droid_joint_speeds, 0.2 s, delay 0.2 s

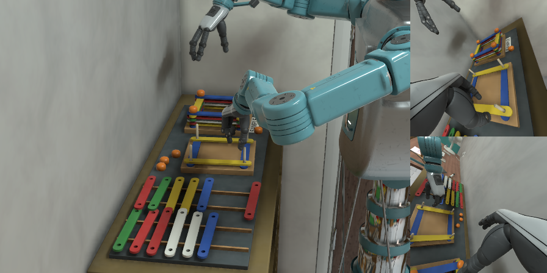R joints 81 50 -59 96 88 -74 -7, 524 -211 282, 1 0 -100, 64 77 0, 96, tips 15 -12 123, 21 106 124, 4 106 125. L joints 75 33 -91 112 50 -55 38, 433 27 103, 0 0 -100, -65 76 0, 20, tips 15 -22 124, 16 -72 125, 6 -44 74. Torso joints 389. Base. Camera 317 1619 834, 11 -91 -41, -99 -12 -1

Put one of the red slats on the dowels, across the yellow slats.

[0.01, 0.00, 0.00, -0.01, 0.01, -0.01, 0.00, 0.00, 0.000, 0.000, 0.000, 0.000, 0.000, 0.000, 0.000, 0.000, 0.000, -0.19, 0.39, -0.05, 0.42, -0.55, -0.28, 0.77, 0.79, 0.000, 0.000, 0.000, 0.000, 0.000, 0.000, 0.000, 0.000, 0.000, -0.004, 0.000, 0.000, 0.00]
